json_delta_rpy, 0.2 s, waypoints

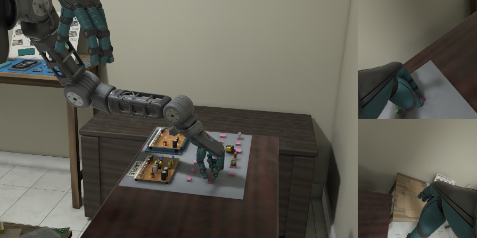R 632 -71 507, 0 0 -100, 100 0 0, 96, tips 15 -12 123, 21 106 124, 4 106 125, -13 107 122. L 519 503 21, 0 0 -100, -89 -45 0, 1, tips 15 -35 124, 16 -58 126, 6 -43 74, -10 -40 66. Base. Camera 1262 -611 682, -58 74 -34, 78 62 2

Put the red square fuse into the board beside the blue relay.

{"right": {"position": {"x": 0.0, "y": 0.0, "z": -0.3}, "thumb": {"thumb_x": -0.1, "thumb_y": 0.0, "thumb_z": 0.0}}, "left": {"position": {"x": -0.4, "y": -0.3, "z": -4.0}, "grip": 0.00, "thumb": {"thumb_x": 0.0, "thumb_y": -4.9, "thumb_z": 0.0}, "index": {"index_x": 1.0, "index_y": 6.9, "index_z": -0.6}, "middle": {"middle_x": 0.0, "middle_y": -0.3, "middle_z": -0.2}, "ring": {"ring_x": 0.0, "ring_y": 0.0, "ring_z": 0.1}}}
